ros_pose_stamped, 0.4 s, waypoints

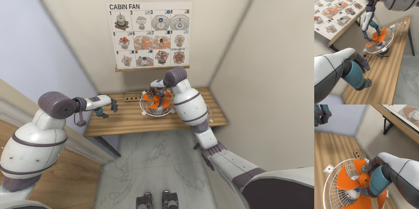R 641 -52 192, 1 -2 -100, 79 62 0, 50, tips 22 22 153, 34 92 154, 9 92 155. L 513 237 225, 14 1 -99, -75 65 -10, 30, tips 21 -33 154, 34 -83 155, 9 -83 154. Base. Head -5 51. Camera 142 -7 731, 62 -6 -78, -9 -100 0
right_pose: {position: {x: 0.6406, y: -0.0522, z: 0.1921}, orientation: {x: 0.438, y: 0.899, z: -0.006, w: 0.006}}
right_gripper: {position: 0.0495}
right_thumb: {thumb_x: 0.0222, thumb_y: 0.0220, thumb_z: 0.1534}
right_index: {index_x: 0.0340, index_y: 0.0917, index_z: 0.1544}
right_middle: {middle_x: 0.0087, middle_y: 0.0922, middle_z: 0.1546}
left_pose: {position: {x: 0.5131, y: 0.2370, z: 0.2248}, orientation: {x: -0.417, y: 0.906, z: -0.026, w: 0.065}}
left_gripper: {position: 0.0301}
left_thumb: {thumb_x: 0.0214, thumb_y: -0.0329, thumb_z: 0.1536}
left_index: {index_x: 0.0339, index_y: -0.0834, index_z: 0.1546}
left_middle: {middle_x: 0.0090, middle_y: -0.0833, middle_z: 0.1544}
base: {forward: 0.0000, left: 0.0000, turn_left: 0.000}
head: {pan: -0.090, tilt: 0.894}

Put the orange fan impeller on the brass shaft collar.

right_pose: {position: {x: 0.6413, y: -0.0509, z: 0.1892}, orientation: {x: 0.437, y: 0.899, z: -0.007, w: 0.005}}
right_gripper: {position: 0.0347}
right_thumb: {thumb_x: 0.0235, thumb_y: 0.0371, thumb_z: 0.1513}
right_index: {index_x: 0.0335, index_y: 0.0856, index_z: 0.1534}
right_middle: {middle_x: 0.0092, middle_y: 0.0851, middle_z: 0.1531}
left_pose: {position: {x: 0.5128, y: 0.2369, z: 0.2242}, orientation: {x: -0.417, y: 0.906, z: -0.026, w: 0.064}}
left_gripper: {position: 0.0313}
left_thumb: {thumb_x: 0.0214, thumb_y: -0.0330, thumb_z: 0.1536}
left_index: {index_x: 0.0339, index_y: -0.0838, index_z: 0.1546}
left_middle: {middle_x: 0.0089, middle_y: -0.0834, middle_z: 0.1543}
base: {forward: 0.0001, left: 0.0000, turn_left: 0.000}
head: {pan: -0.077, tilt: 0.894}
